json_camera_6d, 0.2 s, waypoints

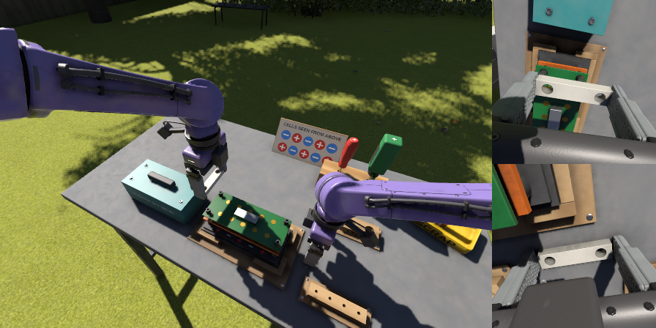R 182 207 575, 0 70 71, 45 -63 63, 94. L -86 38 539, 0 69 72, 45 -64 62, 85. Base. Head 3 45. Camera 570, 0 -70 -71
{"right": {"position": [0.182, 0.207, 0.575], "rotation": [-0.891, -0.321, 0.322, 0.455, -0.634, 0.625], "gripper": 0.094}, "left": {"position": [-0.086, 0.038, 0.539], "rotation": [-0.893, -0.327, 0.309, 0.450, -0.644, 0.619], "gripper": 0.085}, "base": [0.000, 0.000, 0.000], "head": [0.048, 0.793]}

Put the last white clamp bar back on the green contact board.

{"right": {"position": [0.182, 0.207, 0.576], "rotation": [-0.891, -0.321, 0.322, 0.455, -0.635, 0.624], "gripper": 0.094}, "left": {"position": [-0.081, 0.063, 0.534], "rotation": [-0.893, -0.324, 0.313, 0.450, -0.638, 0.625], "gripper": 0.078}, "base": [0.000, 0.000, 0.000], "head": [0.048, 0.793]}
